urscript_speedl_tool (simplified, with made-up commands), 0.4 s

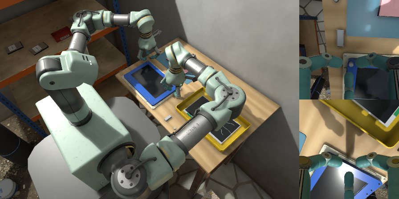R 62 782 596, -1 100 -1, -75 -1 -66, 27, tips 0 -22 132, 19 11 132, -19 11 132. L -64 785 843, 1 100 2, 95 0 -32, 27, tips 0 22 132, 19 -11 132, -18 -11 133. Base. Camera 1644, -6 82 58, 100 8 0

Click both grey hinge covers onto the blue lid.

right: speedl(in_tool([0.133, 0.160, 0.005, -0.06, 0.01, 1.41]), a=5)
right: rq_move(205)
right: set_thumb([0.000, 0.000, 0.000])
right: set_index([0.000, 0.000, 0.000])
right: set_middle([0.000, 0.000, 0.000])
left: speedl(in_tool([0.089, -0.001, 0.013, -0.01, 0.04, 1.40]), a=5)
left: rq_move(206)
left: set_thumb([0.000, 0.000, 0.000])
left: set_index([0.000, 0.000, 0.000])
left: set_middle([0.000, 0.000, 0.000])
set_base([0.000, 0.000, 0.000])
